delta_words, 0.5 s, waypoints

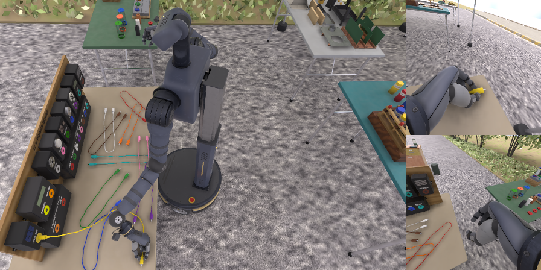R -294 941 1325, -31 85 -43, -82 0 58, 13, tips 15 27 124, 16 67 126, 6 43 74, -10 40 66, -22 39 60. L -209 1264 161, 4 71 -71, -100 0 -7, 2, tips 16 -34 124, 16 -58 125, 7 -44 67, -9 -40 59, -21 -39 54. Base. Camera 2057, 5 82 56, 100 -6 0

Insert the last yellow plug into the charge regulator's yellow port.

R right 0 close 1t500500500i500500499m500500500r500500500l500500500 L left 10 up 66 away 7 cw 3 close 2t500493498i501507498m500499496r499498498l500498497 B500500500
